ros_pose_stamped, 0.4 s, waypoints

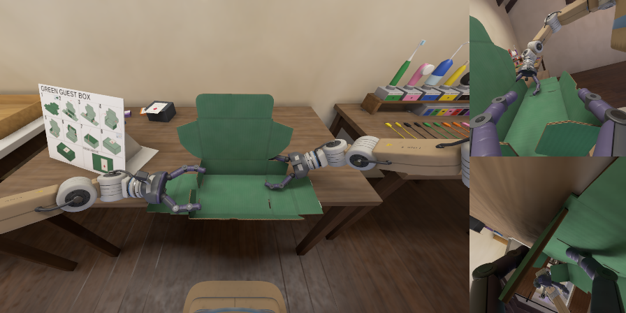R 486 -116 29, 6 85 -53, -89 -19 -41, 55, tips 0 -36 146, 0 35 147. L 370 103 114, 1 -100 -3, -98 0 -21, 91, tips 0 54 146, 0 -54 147. Base. Head 0 44. Camera 114 1 485, 72 0 -70, 0 -100 0
right_pose: {position: {x: 0.4864, y: -0.1160, z: 0.0293}, orientation: {x: -0.736, y: 0.471, z: 0.232, w: 0.428}}
right_gripper: {position: 0.0545}
right_thumb: {thumb_x: 0.0000, thumb_y: -0.0360, thumb_z: 0.1461}
right_index: {index_x: 0.0000, index_y: 0.0352, index_z: 0.1467}
left_pose: {position: {x: 0.3704, y: 0.1029, z: 0.1139}, orientation: {x: 0.453, y: -0.557, z: 0.543, w: 0.435}}
left_gripper: {position: 0.0909}
left_thumb: {thumb_x: 0.0000, thumb_y: 0.0537, thumb_z: 0.1461}
left_index: {index_x: 0.0000, index_y: -0.0538, index_z: 0.1467}
base: {forward: 0.0000, left: 0.0000, turn_left: 0.000}
head: {pan: 0.002, tilt: 0.768}

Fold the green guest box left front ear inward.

right_pose: {position: {x: 0.4847, y: -0.1168, z: 0.0240}, orientation: {x: -0.743, y: 0.462, z: 0.202, w: 0.441}}
right_gripper: {position: 0.0569}
right_thumb: {thumb_x: 0.0000, thumb_y: -0.0312, thumb_z: 0.1450}
right_index: {index_x: 0.0000, index_y: 0.0416, index_z: 0.1480}
left_pose: {position: {x: 0.3791, y: 0.0929, z: 0.0973}, orientation: {x: 0.452, y: -0.561, z: 0.539, w: 0.436}}
left_gripper: {position: 0.0906}
left_thumb: {thumb_x: 0.0000, thumb_y: 0.0536, thumb_z: 0.1460}
left_index: {index_x: 0.0000, index_y: -0.0540, index_z: 0.1468}
